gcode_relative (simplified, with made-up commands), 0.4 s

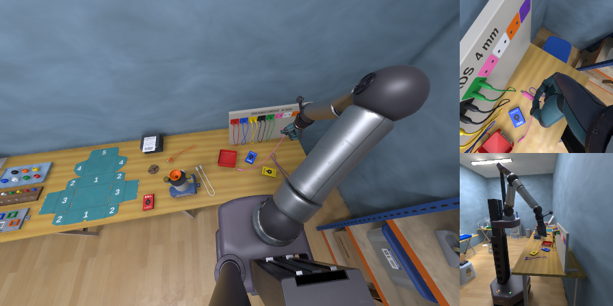R 504 -199 226, 19 59 -78, 10 -81 -58, 0, tips 18 39 107, 20 51 108, 7 45 62, -10 43 56, -22 42 50. Base. Camera 9 146 901, 51 -5 -86, -10 -99 0

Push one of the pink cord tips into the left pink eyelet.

G91 G1 X54.3 Y1.2 Z-2.4 A0.1 B-4.6 C2.4 S0.0
M100 (thumb) 0.9 4.7 -3.7
M100 (index) 1.7 -4.0 -3.7
